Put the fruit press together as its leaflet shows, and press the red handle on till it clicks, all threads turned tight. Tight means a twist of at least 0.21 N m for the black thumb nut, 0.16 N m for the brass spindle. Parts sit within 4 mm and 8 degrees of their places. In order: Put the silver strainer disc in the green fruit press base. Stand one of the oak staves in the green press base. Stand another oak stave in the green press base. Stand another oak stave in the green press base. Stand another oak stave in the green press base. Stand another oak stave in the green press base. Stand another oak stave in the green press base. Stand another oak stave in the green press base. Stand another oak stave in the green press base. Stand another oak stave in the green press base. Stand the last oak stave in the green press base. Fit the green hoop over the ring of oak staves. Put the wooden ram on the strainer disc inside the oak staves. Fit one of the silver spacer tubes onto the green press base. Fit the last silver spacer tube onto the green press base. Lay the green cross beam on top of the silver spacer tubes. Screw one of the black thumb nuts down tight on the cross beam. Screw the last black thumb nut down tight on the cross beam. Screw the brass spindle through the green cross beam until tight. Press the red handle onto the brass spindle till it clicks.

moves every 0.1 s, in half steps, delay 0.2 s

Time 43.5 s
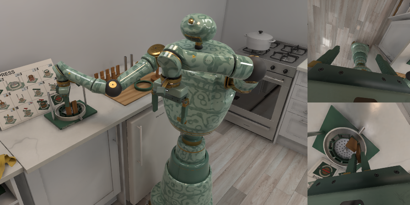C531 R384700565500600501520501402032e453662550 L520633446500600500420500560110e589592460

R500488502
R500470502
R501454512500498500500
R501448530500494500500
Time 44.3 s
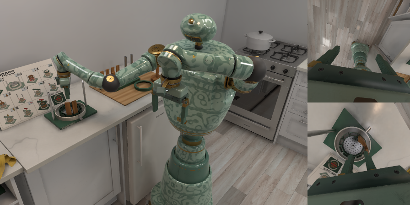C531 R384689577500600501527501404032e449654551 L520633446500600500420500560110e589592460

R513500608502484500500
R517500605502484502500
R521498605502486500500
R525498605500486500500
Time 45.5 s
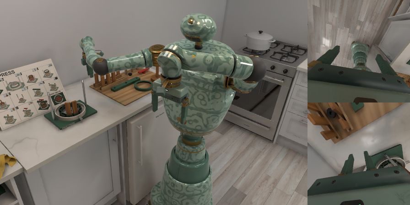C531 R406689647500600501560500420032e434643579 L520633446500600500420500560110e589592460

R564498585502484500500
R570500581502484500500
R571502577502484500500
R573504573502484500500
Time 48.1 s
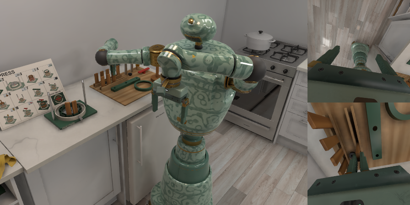C531 R432702676501600501576500435009e432641603 L520633446500600500420500560110e589592460

R500430500
R498408498
R490400492498494500500
R475402487498488500500
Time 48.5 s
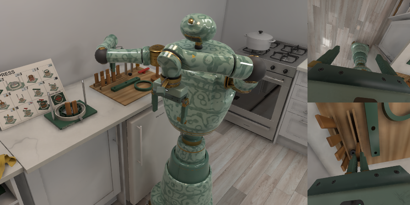C531 R431691676501600501576500435009e432635603 L520633446500600500420500560110e589592460

R453416476498482500500
R434432463500474500500
R420454453500468500500
R414474450498464502500
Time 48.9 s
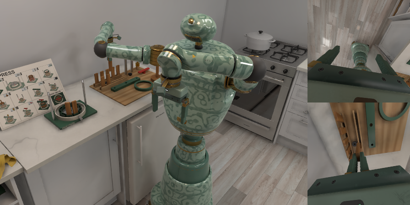C531 R422669671501600501584500446009e432626599 L520633446500600500420500560110e589592460

R412488450500462502500
R414496450500462502500
R418500448500464500500
R421502443500464500500
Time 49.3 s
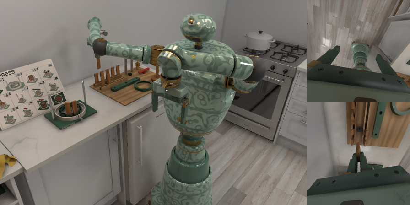C531 R405666661501600501595500468009e432623595 L520633446500600500420500560110e589592460

R427506441498464502500
R433506439498464502500
R441508435500462502500
R447510432500462502500
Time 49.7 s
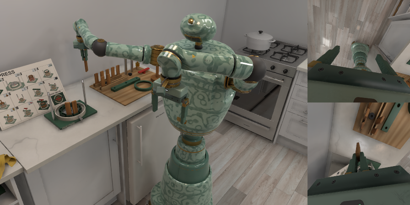C531 R388667649501600501600499495009e432624592 L520633446500600500420500560110e589592460

R453510428500464502500
R459512426498464500500
R467514423498464500500
R475516421500464502500
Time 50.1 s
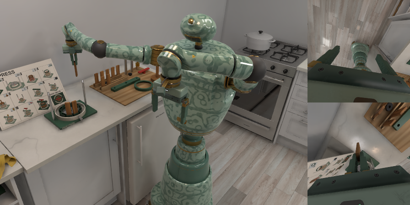C531 R375670631501600501596499527009e432625588 L520633446500600500420500560110e589592460

R482520415500464502500
R490520410500464500500
R500524408500464500500
R508526406500464500500
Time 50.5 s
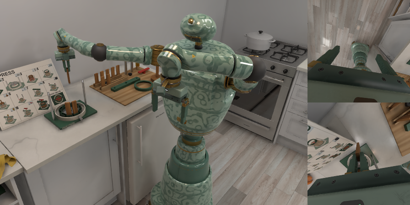C531 R371673615500600501587499549009e434627578 L520633446500600500420500560110e589592460

R512526401500464500500
R514526399500464500500
R516528399500464500500
R518530401500464498500
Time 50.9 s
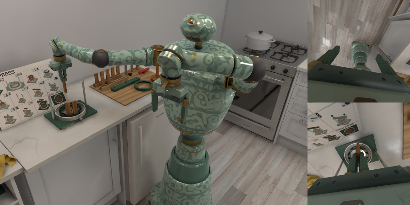C531 R372680590500600501567499574009e439630562 L520633446500600500420500560110e589592460

R516532405500464498500
R512534413498468500500
R509536442498480500500
R505536470500490500500
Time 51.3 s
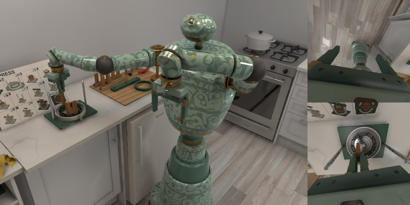C531 R375687572500600502547498588009e445633551 L520633446500600500420500560110e589592460

R502522490
hold
R502498502
hold
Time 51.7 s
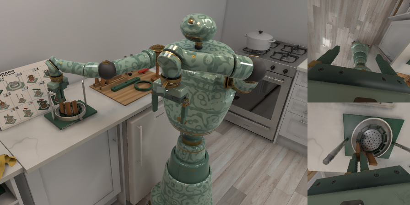C531 R376693565500600501541499591009e447637549 L520633446500600500420500560110e589592460

R500500502
R500508502
R502516502
R502520502
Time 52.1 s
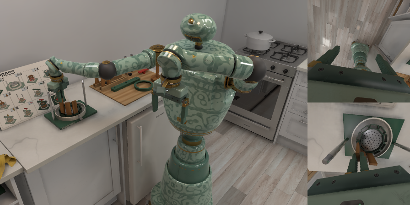C531 R376694565500600501541499591009e447637549 L520633446500600500420500560110e589592460

R500522502
R500522502
R502518502
R502510502
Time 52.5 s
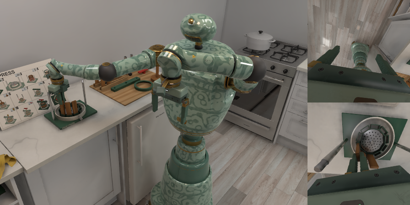C531 R376698565500600501541499591009e447640550 L520633446500600500420500560110e589592460

hold
hold
hold
R500504502500500500523
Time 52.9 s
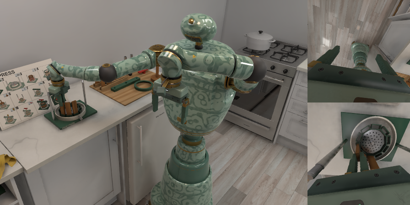C531 R376699565500600501541499591009e447641550 L520633446500600500420500560110e589592460

hold
R500502500
hold
R502486500
R502466500
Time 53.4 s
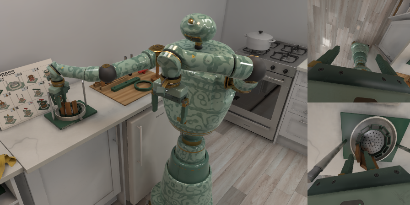C531 R376700566500600501541499591032e447641550 L520633446500600500420500560110e589592460

R502454510500504500500
R507450530500512500500
R512460552500522500500
R515480567500532498500
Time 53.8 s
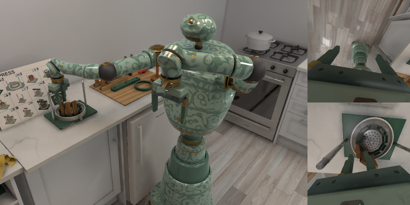C531 R377691568500600501545499589032e447636549 L520633446500600500420500560110e589592460

R517496577500538498500
R520500581500538500500
R521500579500538500500
R521498579500538500500
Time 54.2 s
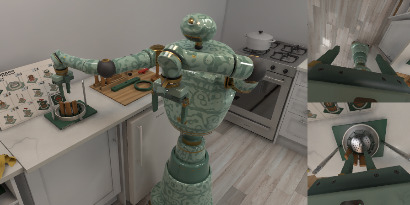C531 R380689582500600501564499577032e445635551 L520633446500600500420500560110e589592460

R523498579500536500500
R523500579502536500500
R525500577502538498500
R527498577500538498500
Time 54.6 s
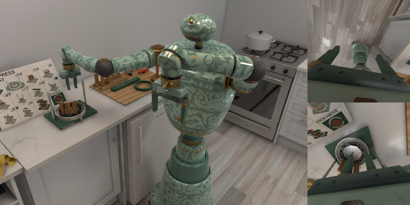C531 R385689600500600500583500555032e442636556 L520633446500600500420500560110e589592460

R529498575500538500500
R529500575500538500500
R531500575500536500500
R533498573500536500500
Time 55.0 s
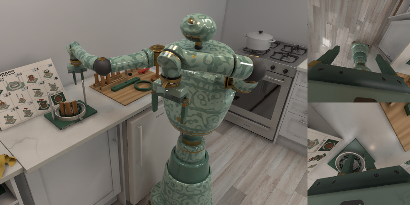C531 R392689619500600500597500525032e439637563 L520633446500600500420500560110e589592460

R537498572500538500500
R539498570502538500500
R541500570502538500500
R543500568500538500500
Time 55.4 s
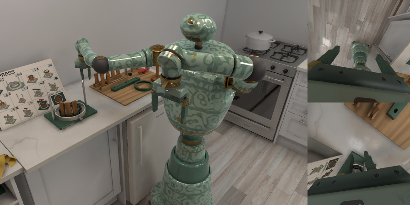C531 R399689633500600500600500500032e435638571 L520633446500600500420500560110e589592460

R547500566500536498500
R549498566500536498500
R549498566500538500500
R551500566500538500500
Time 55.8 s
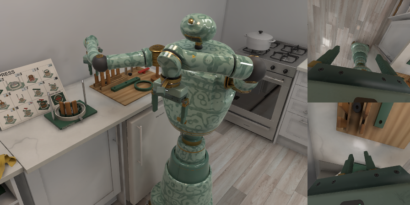C531 R410688649501600501595500468032e433639581 L520633446500600500420500560110e589592460

R551502564500536500500
R549504564502536500500
R540512552502530500500
R525526533500520500500
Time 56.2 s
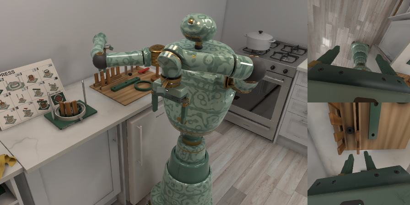C531 R420689662500600500584500445032e432641592 L520633446500600500420500560110e589592460

R513526517500510500500
hold
hold
R502498500
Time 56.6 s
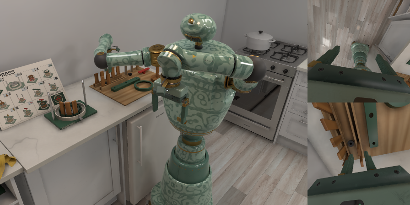C531 R425693668500600500576500435032e432643596 L520633446500600500420500560110e589592460

hold
R502510500
R500526500
R500536500
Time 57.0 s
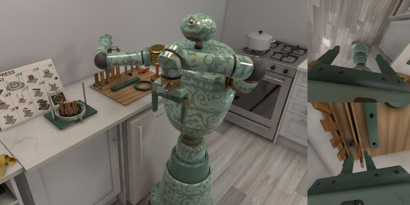C531 R425694668500600501576500435032e432644596 L520633446500600500420500560110e589592460

R500540500
R502530500
R502514500
hold
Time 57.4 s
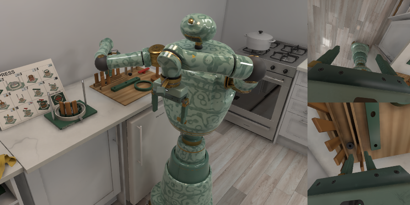C531 R425702668500600501576500435032e433648596 L520633446500600500420500560110e589592460

R500498500
R500498500500500500468
hold
hold
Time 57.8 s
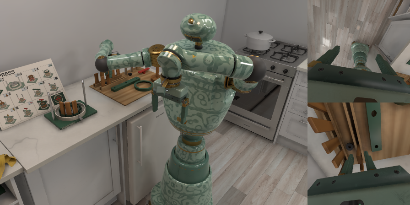C531 R425702668500600501576500435009e433648596 L520633446500600500420500560110e589592460

hold
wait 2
R500478500
R500452500
R502424500
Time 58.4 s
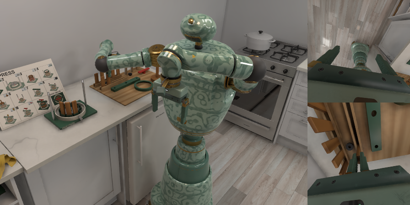C531 R425701668500600501576500435009e432647596 L520633446500600500420500560110e589592460

R498402498
R488396491500494500500
R473402477498488500500
R450430456498480498500
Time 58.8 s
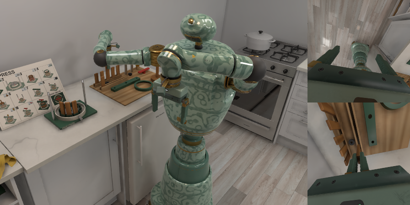C531 R423678666500600501578501437009e431636595 L520633446500600500420500560110e589592460

R431464439500472498500
R423496427500466500500
R423516423500466502500
R428522419500466502500e508522450
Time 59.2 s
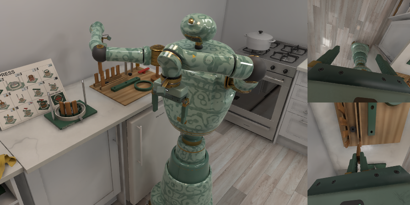C531 R408673653501600501589500455009e432630587 L520633446500600500420500560110e589592460

R436520415498466500500e508522456
R442516408498466500500e512516451
R446514404500464502500
R450512402500464502500
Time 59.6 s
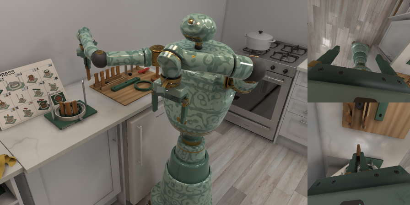C531 R395677636501600501597499477009e434635576 L520633446500600500420500560110e589592460

R454510400498466500500
R456508400498466500500
R460506400500464500500
R461504398500464500500
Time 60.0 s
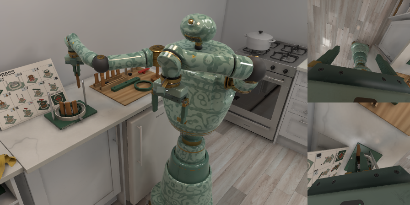C531 R383679611501600501600499507009e437637566 L520633446500600500420500560110e589592460

R461504396498466502500
R461504398498466502500
R462508400500466500500
R466526405500468500500
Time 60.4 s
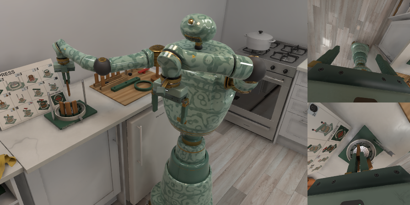C531 R374681588501600502594499534009e440637561 L520633446500600500420500560110e589592460

R470546419498472502500
R480550451498482502500
R491544480
R498526496
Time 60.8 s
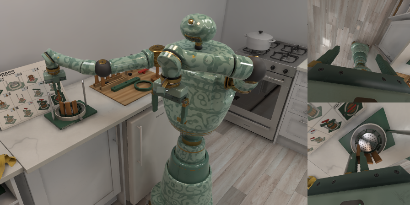C531 R368689573501600502587498550009e439641562 L520633446500600500420500560110e589592460

hold
hold
hold
R500508502
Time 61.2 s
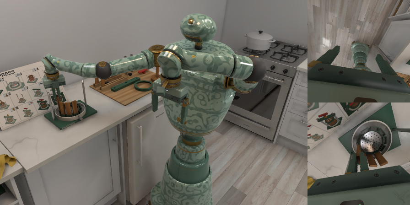C531 R368693573500600501587499550009e440642562 L520633446500600500420500560110e589592460

R500516502
R500520502
R500522502
R502522502
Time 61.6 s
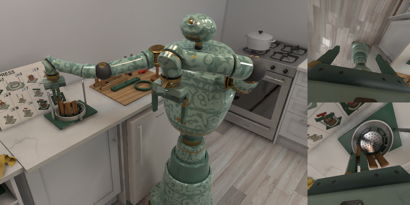C531 R368696573500600501587499550009e440644562 L520633446500600500420500560110e589592460

R502518502
R500510502500498500500
hold
hold
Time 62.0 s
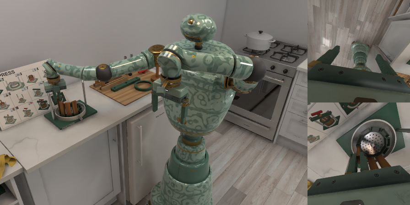C531 R368699573500600501587499550009e440646563 L520633446500600500420500560110e589592460

hold
R500504500500500500523
hold
hold
hold
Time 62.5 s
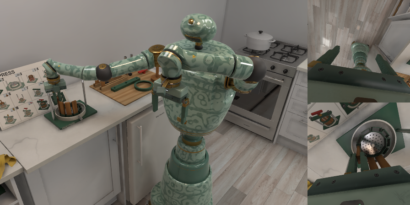C531 R368700573500600501586499550032e440646563 L520633446500600500420500560110e589592460

R502486502
R502468502
R506454510500504500500
R515448527500512500500
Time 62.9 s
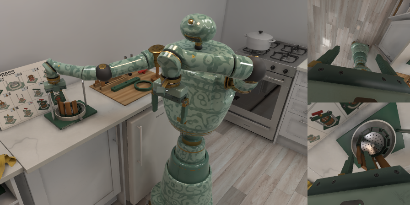C531 R368696573500600501587499550032e440645562 L520633446500600500420500560110e589592460

R530460551500522500500
R541480574500530500500
R548494588500536498500
R550500592502538498500
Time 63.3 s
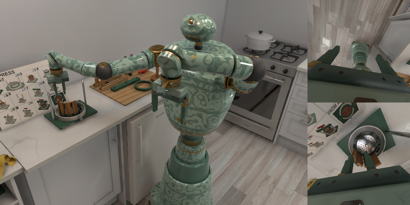C531 R375689586500600500594500533032e442643558 L520633446500600500420500560110e589592460

R552502592502538498500
R552500590500536498500
R550500590500536498500
R550500592502538498500
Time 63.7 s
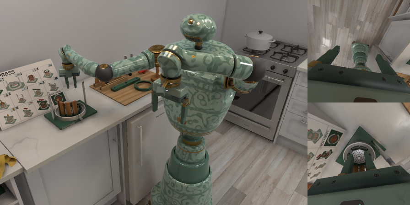C531 R385689603500600500600500509032e442644558 L520633446500600500420500560110e589592460

R550500592502538500500
R552500592500538500500
R552500590500538498500
R550500590500536498500
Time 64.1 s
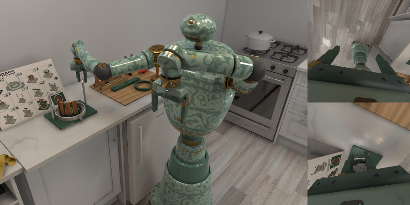C531 R397689625500600500597500476032e439645565 L520633446500600500420500560110e589592460

R548498590500536500500
R550498590502536500500
R550500588502536498500
R548504586500536498500
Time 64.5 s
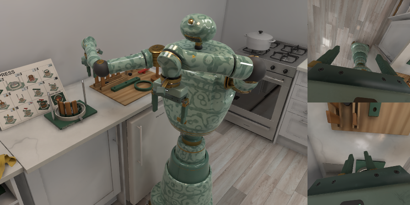C531 R408689645500600501587500451032e435645576 L520633446500600500420500560110e589592460

R539514572500530500500
R524526545502518500500
R513526519502508500500
hold
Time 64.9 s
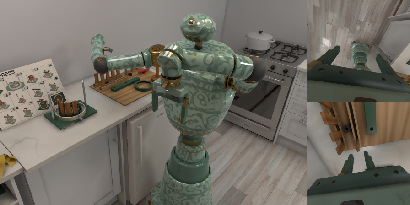C531 R416693658501600500576500435032e433648588 L520633446500600500420500560110e589592460

hold
hold
hold
R500518500
R500534500
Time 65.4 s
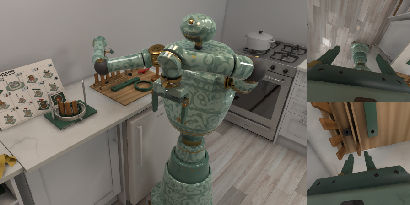C531 R416693658501600501576500435032e433649588 L520633446500600500420500560110e589592460

R500540500
R500536500
R500522502
R502506502
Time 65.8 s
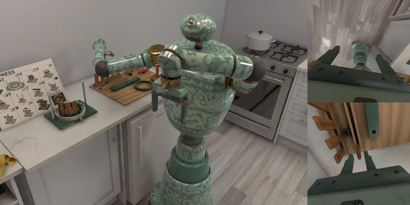C531 R416701658501600501576500435032e434655588 L520633446500600500420500560110e589592460

hold
R500498500500500500468
hold
hold
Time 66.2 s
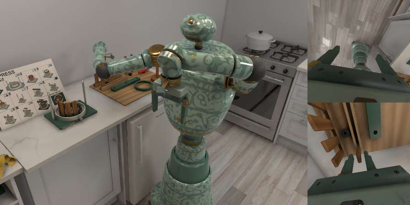C531 R416702658501600501576500435027e435655588 L520633446500600500420500560110e589592460

R502500500
hold
hold
hold
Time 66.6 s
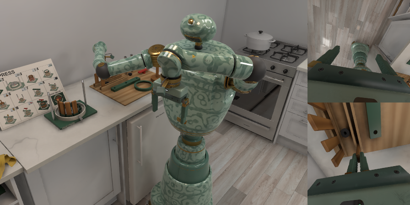C531 R416702658501600501576500435009e435655588 L520633446500600500420500560110e589592460

hold
hold
R500500500
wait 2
R500480500
R502458498
R505440488500498500500
R509434474500494500500
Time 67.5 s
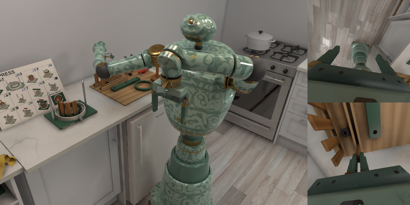C531 R416698658501600501576500435009e434652588 L520633446500600500420500560110e589592460

R519454441500488500500
R526482409498484500500
R525494393498480498500
R523496391500478498500
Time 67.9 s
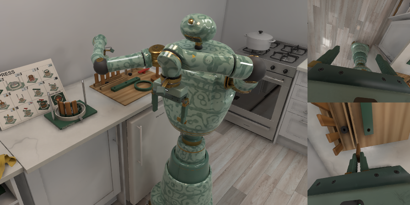C531 R419689648500600501580501440009e435645575 L520633446500600500420500560110e589592460

R517498391500478498500
R509500389498478498500
R495500390498478498500
R483498391498476498500
